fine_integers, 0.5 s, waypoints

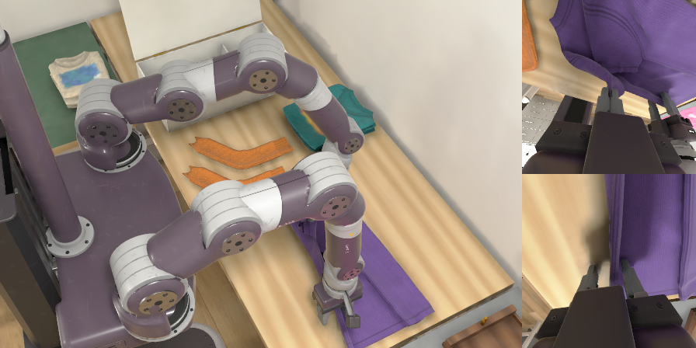R 426 -171 15, 0 0 -100, 100 10 0, 44. L 451 35 107, -33 -13 -93, 37 -93 0, 5. Base. Camera 62 -740 1313, 20 60 -78, 95 -33 0
42615,-17112,1451,-21077,-23283,-16,4441,45096,3492,10651,29710,5782,-5526,516,0,0,0

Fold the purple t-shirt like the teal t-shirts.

43419,-17055,1403,-21073,-23267,1,3231,45117,3484,10640,29713,5777,-5531,681,-8,-1,2
